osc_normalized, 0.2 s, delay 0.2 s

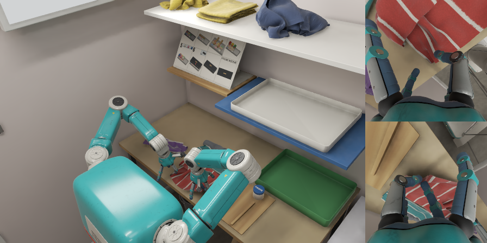R 393 -22 61, 16 0 -99, 0 100 -1, 0, tips 0 -20 123, 76 0 122, 0 -6 121, -75 0 122. L 382 185 48, 25 -1 -97, -6 -100 0, 46, tips 0 30 123, 96 0 109, 0 -30 123, -93 0 112. Base. Camera -256 -722 1153, 51 62 -59, 73 -68 -8

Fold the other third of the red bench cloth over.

[0.000, 0.000, 0.000, 0.000, 0.000, 0.000, 1.00, 0.000, 0.000, 0.000, 0.000, 0.000, 0.000, 0.000, 0.000, 0.000, 0.000, 0.000, 0.000, -0.008, -0.016, -0.052, -0.011, -0.021, 0.000, 0.27, 0.000, 0.000, 0.000, 0.000, 0.000, 0.000, 0.000, 0.000, 0.000, 0.000, 0.000, 0.000, 0.000, 0.000, 0.000]
